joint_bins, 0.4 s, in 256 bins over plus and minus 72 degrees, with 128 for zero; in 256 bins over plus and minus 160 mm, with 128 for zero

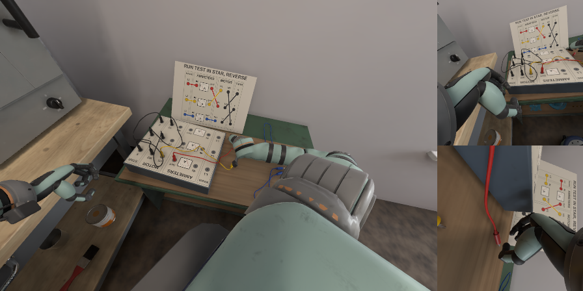R joints -17 60 -6 124 20 -84 60, 330 -504 42, -8 -63 -77, 99 -12 0, 11, tips 14 22 90, 14 56 91, 5 36 62. L joints 49 39 -32 125 87 -91 76, 416 19 225, -25 -40 -88, -85 53 0, 11, tips 14 -22 90, 14 -57 92, 6 -36 62. Torso joints 216. Base. Head -46 46. Camera 128 -59 606, 36 -50 -79, -71 -69 11

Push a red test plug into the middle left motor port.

130 127 121 119 119 139 128 36 128 128 128 128 128 128 128 128 128 128 128 128 128 128 128 128 36 128 128 128 128 128 128 128 128 128 129 128 128 128 128 128
